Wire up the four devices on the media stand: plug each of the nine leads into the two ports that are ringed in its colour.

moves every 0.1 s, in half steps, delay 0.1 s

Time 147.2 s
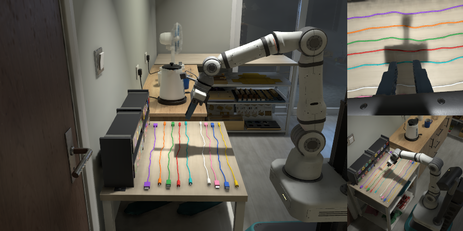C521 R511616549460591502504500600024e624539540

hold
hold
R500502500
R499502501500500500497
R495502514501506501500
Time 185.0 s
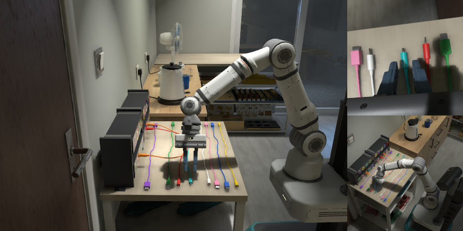C521 R511646488497587450400500505022e592549531

hold
R500500500500498500500
hold
hold
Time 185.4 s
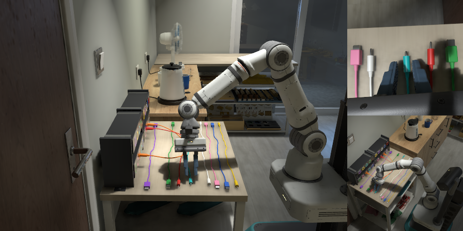C521 R511648487501586450400500499022e590550530

R498508496500504500500
R498516490500508500500
R498520490
R500518494501504501500
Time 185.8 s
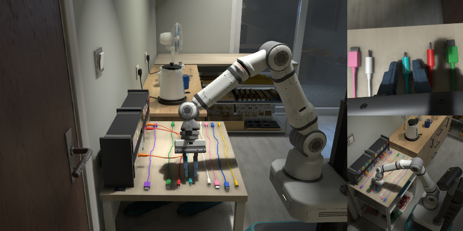C521 R511649486500587450400500501022e589551529

R500516497
R501512499
hold
hold
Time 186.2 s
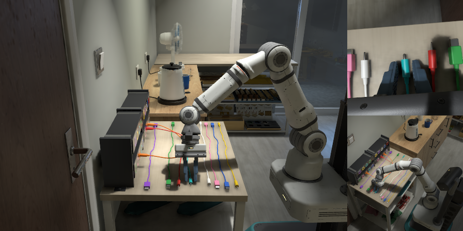C521 R510653485498587451400500503022e588551529

R500500500500500500478
hold
hold
hold
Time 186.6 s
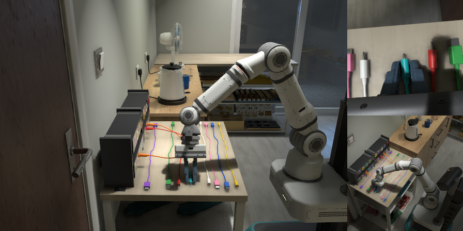C521 R510653485498587451400500503012e588552529

R500496500
R499484501500506500500
R497468503500514500500
R493448507500524500500
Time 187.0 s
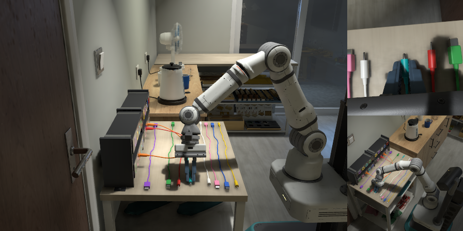C521 R510652485498587451400500505011e589551529

R488436513500532500500
R485428519499536501500
R483430525499536501500
R480434531500536500500
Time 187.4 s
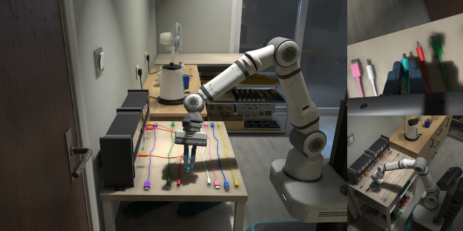C521 R508639488487587452403500526011e598547531

R475440537500536500500
R472448542500536500500
R468456547500536500500
R464468551500536500500
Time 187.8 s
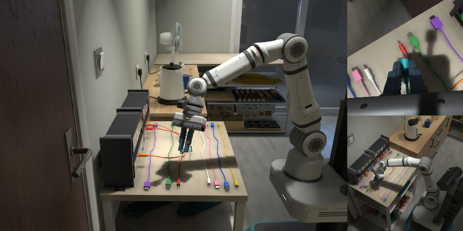C521 R503626496474586457414500551011e605544534

R460478556500536500500
R459492554501536501500
R457506553501536501500
R457518550500534500500
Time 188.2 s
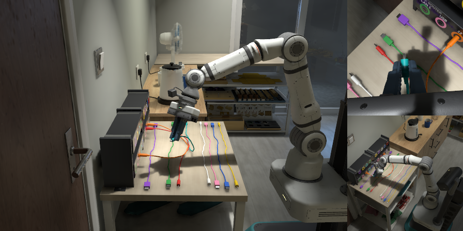C521 R495621507464587465431500572011e605544536

R457528548500534500500
R457538545501536501500
R455542543501536501500
R455546543500536500500
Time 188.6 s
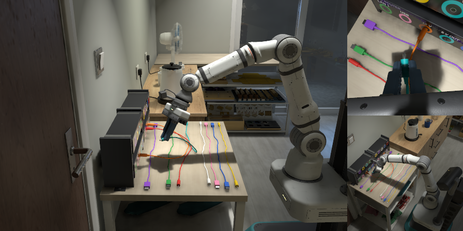C521 R486627518456586476452500588011e600546536

R457544539500536500500
R461538532501536501500
R466532523501536501500
R472528516500534500500
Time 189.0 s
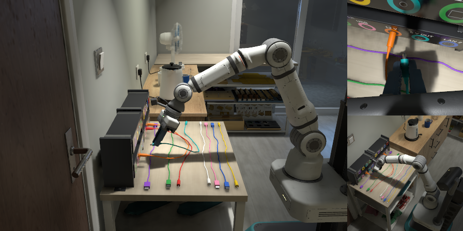C521 R477636526451587488477500597011e591549536

R476522511500530500500
R482516508500524500500
R488510505500518500500
R493506502500510500500
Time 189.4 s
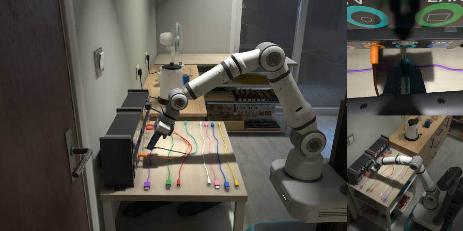C521 R471641529450587500499500600011e586552535

hold
hold
R501498501
hold
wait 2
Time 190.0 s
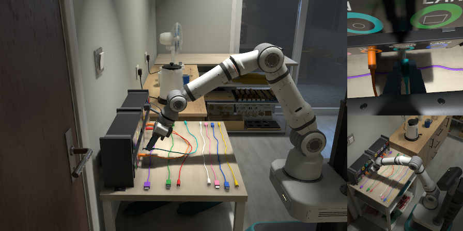C521 R471642530450587502504500600011e585553534

R497500500
R494500500500502500500
R492500500
R490500499
R489500501
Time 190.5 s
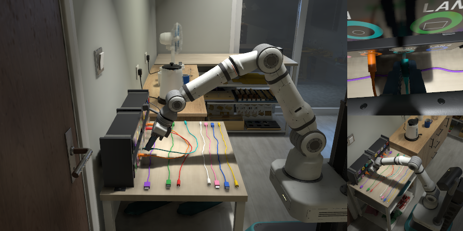C521 R469642530450587502504500600011e584554534

R489500501
R489500501
R486500501
R485500502
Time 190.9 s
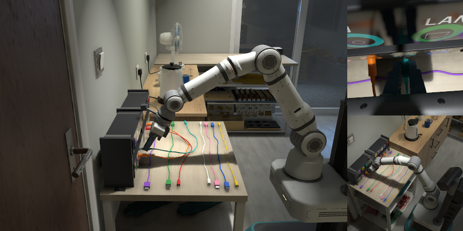C521 R468642530451587502504500600011e582555534

R483500501
R480500501
R477500501
hold
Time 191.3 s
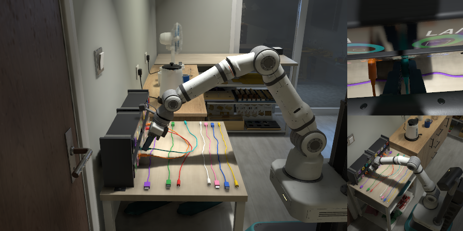C521 R466642530452588502504500600011e581556534

hold
R489500501
R493500502
R497500500
R501500501
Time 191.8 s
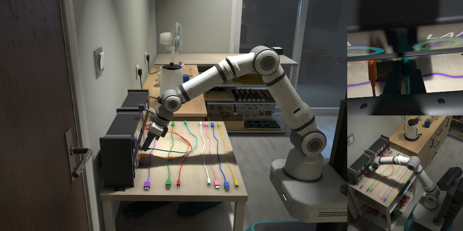C521 R466642530451587502504500600011e581556534

hold
hold
R501500501500500500510
R501500501500500500507
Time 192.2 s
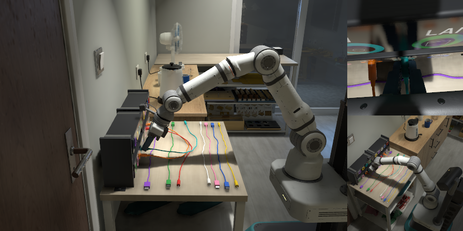C521 R466642530450587502504500600011e581555534

hold
hold
R503494500
R508482500500494500500
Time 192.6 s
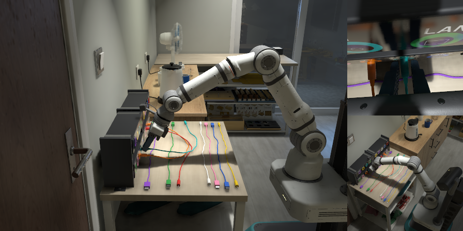C521 R467642530450587502504500600018e581555534

R518472495500488500500
R536470487500478500500
R550478475500468500500
R556490467500464500500
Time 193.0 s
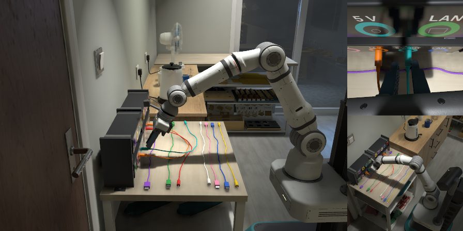C521 R472637528450587496492500600018e586552535

R560502463500464500496
R560506460500462500500
R562506461499462499500
R560508463499462499500
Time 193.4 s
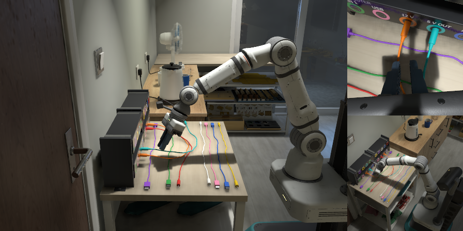C521 R485637520453586483465500594014e596547535

R560508463500462500500
R562506461500462500500
R562506461501462499500
R560506463501460499500
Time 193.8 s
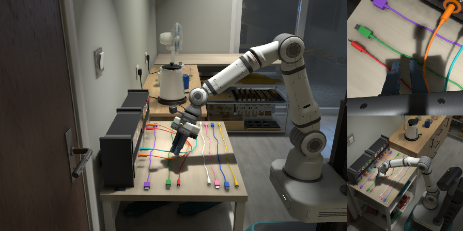C521 R498639511459586470440500580014e603544535

R560508463499460499500
R565506464499462499500
R565506464500462500500
R563506466500462500500
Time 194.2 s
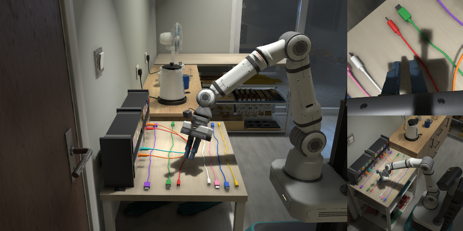C521 R511640503470587460420500560014e608543535

R564506468499462499500
R565504470499462499500
R561504469500462500500
R554510470500462500500
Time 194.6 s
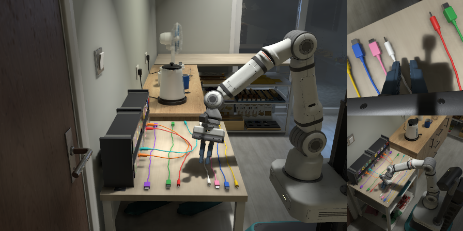C521 R525642496482586453406500535014e613541535

R544516472500464497500
R529520477500466497500
R516520482500468500500
R509520487500476500500
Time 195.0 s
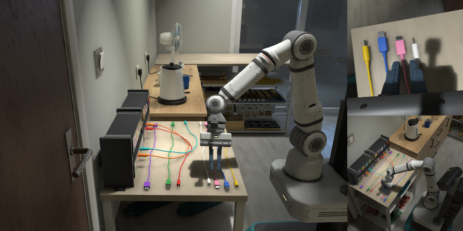C521 R533645490495587450400500509014e612542534

R505514491500484500500
R501508496500492500500
hold
hold
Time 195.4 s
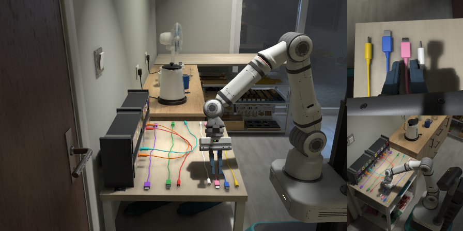C521 R534648488501587450400500499014e608543533

R500500500500500500503
R500502503500502500500
R500504506500506500500
R499506507500508500500
R499506507500508500500
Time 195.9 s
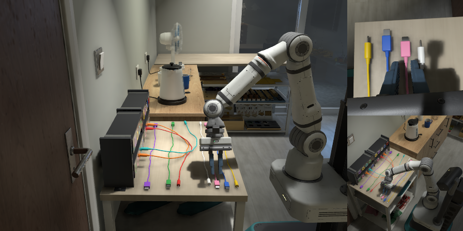C521 R534648489500587450400500501017e608543533

R499508507
R500508506500504500500
R500510503
R501510501
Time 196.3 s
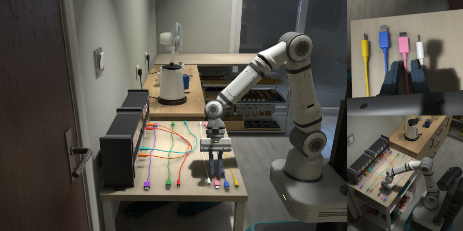C521 R534650490498587450400500505017e608543533

R500512500
R500512500
R500512500
R501510501
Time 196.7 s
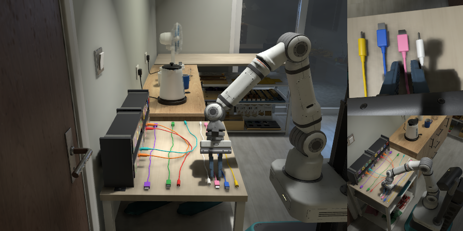C521 R534652490497587450400500505017e607543533

R500510500
R500500500
hold
hold
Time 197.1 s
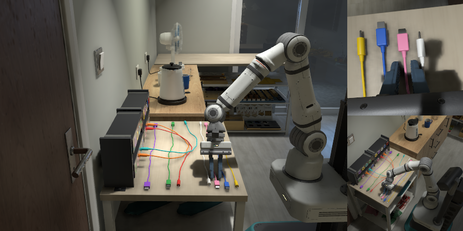C521 R534653490497586450400500505017e606543533

hold
hold
hold
R500500500500500500517
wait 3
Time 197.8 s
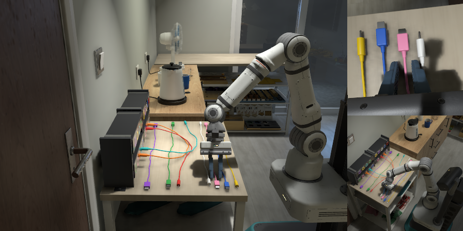C521 R534653490497587450400500505024e606543533

hold
hold
R500500500500500500489
hold
